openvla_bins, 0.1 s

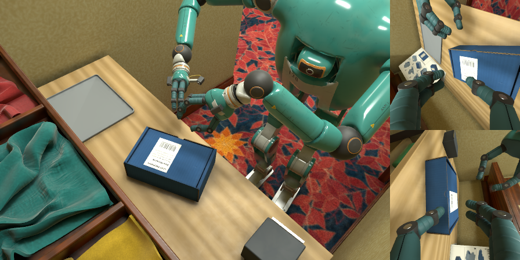R -54 -66 1073, -3 89 -46, -5 -47 -88, 39, tips 0 -28 146, 12 28 147, -12 28 147. L -17 -30 937, -74 35 58, 57 78 26, 40, tips 0 29 146, 12 -28 147, -12 -28 147. Base. Camera 1669, 2 -63 -77

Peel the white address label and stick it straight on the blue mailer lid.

done
